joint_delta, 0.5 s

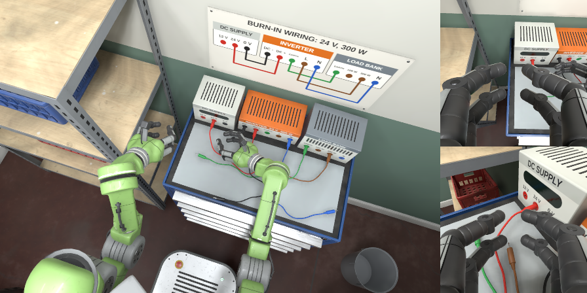R joints -3 -2 46 67 80 -88 59, 621 28 97, 42 81 -42, 89 -46 1, 18, tips 18 -17 146, 18 17 146, -18 17 147, -18 -17 147. L joints -2 -28 93 94 52 -139 144, 506 188 314, 77 0 -64, 0 -100 0, 18, tips 18 17 146, 18 -17 146, -18 -17 146, -18 17 146. Torso joints 763. Base. Camera 210 -77 1141, 35 10 -93, 30 -95 1

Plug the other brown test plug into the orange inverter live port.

R565649426325703275389500i500500500m500501500r500499500 L500498501502500498501499t500500500i500499500m500500500r500500500 B500500500
